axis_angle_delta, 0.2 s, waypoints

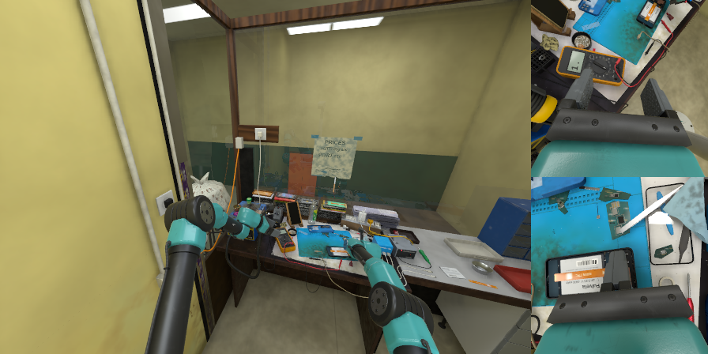R 980 -78 32, 72 28 -64, 37 -93 1, 0. L 796 329 165, 55 -61 -57, -75 -67 -1, 76. Camera 54 39 780, 84 39 -37, 42 -91 0

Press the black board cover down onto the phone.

right position: -0.1 0.1 0.3; rotation: -0.05 1.00 0.04 0.5
left position: 0.0 0.0 0.0
